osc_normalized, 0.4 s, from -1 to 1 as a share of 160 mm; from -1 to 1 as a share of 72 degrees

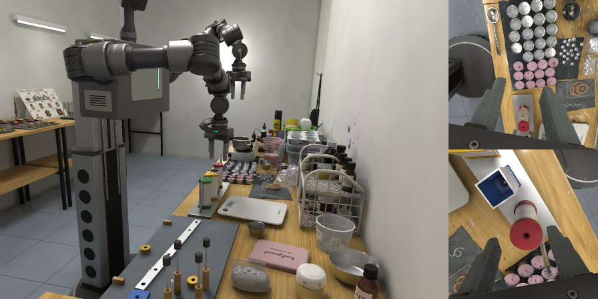R 416 59 148, 0 0 -100, -98 22 0, 53. L 399 351 370, 0 0 -100, 98 -18 0, 40. Base. Camera 803 -1037 461, -31 92 -24, 95 32 4

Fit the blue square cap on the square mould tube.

[0.052, -0.531, 0.122, -0.029, 0.002, 0.042, 0.03, 0.000, 0.000, 0.000, 0.000, 0.000, 0.000, 0.28, 0.000, 0.000, 0.000]
